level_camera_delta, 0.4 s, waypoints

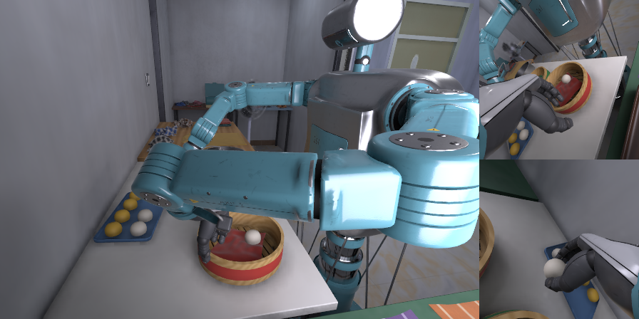R -185 379 657, 0 100 0, -82 0 -57, 40, tips 15 19 125, 21 74 125, 4 75 125. L -42 327 369, 0 100 0, -34 0 -94, 40, tips 15 -20 124, 21 -75 125, 4 -75 125. Base. Camera 1274, 1 36 93, 100 -3 0

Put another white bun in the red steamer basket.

R622496413500504501485t500502499i500498500m500499500 L500500500500500500501t500500500i500500500m500500500 B500500500
